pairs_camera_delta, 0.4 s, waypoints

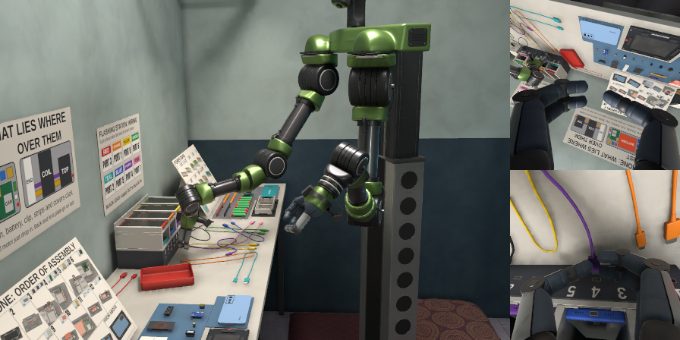R -260 281 1913, -17 92 34, -10 33 -94, 7, tips 0 -12 129, 12 12 131, -12 12 130. L 81 145 1329, -64 61 47, -17 48 -86, 20, tips 0 19 129, 12 -17 130, -12 -17 130. Base. Camera 735, -3 -97 -23

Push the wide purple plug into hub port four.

R: position x=-14 y=-1 z=+2 grip=-7 thumb thumb_x=+0 thumb_y=+15 thumb_z=-11 index index_x=+0 index_y=-12 index_z=-7 middle middle_x=+0 middle_y=-13 middle_z=-8 | L: position x=+0 y=+0 z=+0 grip=+1 thumb thumb_x=+0 thumb_y=-1 thumb_z=+0 index index_x=+0 index_y=+0 index_z=+0 middle middle_x=+0 middle_y=+0 middle_z=+0 | base forward=+0 left=+0 turn_left=+0.0
